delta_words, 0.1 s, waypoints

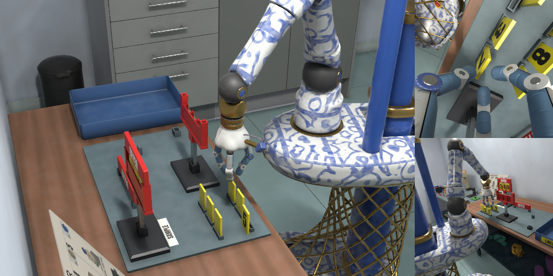R 60 924 1281, 0 100 0, -94 0 -35, 23, tips 0 -19 147, 17 10 147, -17 10 146. Base. Camera 1833, 0 54 84, 100 0 0

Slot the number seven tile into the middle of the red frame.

R down 9 tipaway 0 open 1t500499499i501500500m500500500 B500500500
